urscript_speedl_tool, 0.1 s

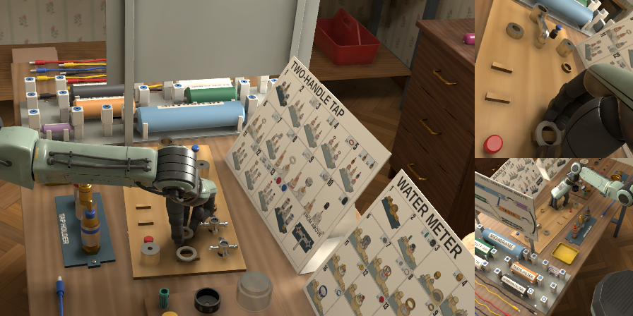R -27 902 1091, 1 100 0, 29 0 96, 32, tips 19 29 149, 30 80 150, 8 80 150, -13 48 79. Base. Camera 929, 5 55 83, 100 -9 0

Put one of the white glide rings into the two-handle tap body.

speedl(in_tool([0.000, 0.000, -0.005, 0.00, 0.00, 0.00]), a=5)
rq_move(216)
set_thumb([0.000, 0.000, 0.000])
set_index([0.000, 0.000, 0.000])
set_middle([-0.001, -0.018, -0.006])
set_ring([0.000, 0.000, -0.009])
set_base([0.000, 0.000, 0.00])
